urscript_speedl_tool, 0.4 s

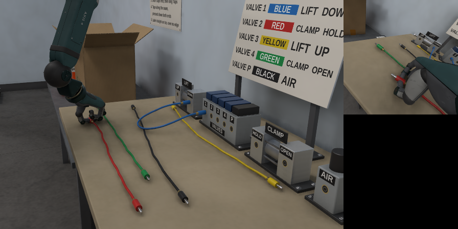R -265 410 1116, -16 96 24, 83 0 56, 0, tips 18 37 105, 19 59 107, 7 44 65. Base. Camera 406, 0 32 95, 100 -1 0

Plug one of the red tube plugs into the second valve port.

speedl(in_tool([0.003, 0.007, -0.033, -0.01, 0.00, 0.02]), a=5)
rq_move(255)
set_thumb([0.000, 0.000, 0.000])
set_index([0.000, 0.000, 0.000])
set_middle([0.000, 0.001, -0.002])
set_base([0.000, 0.000, 0.000])
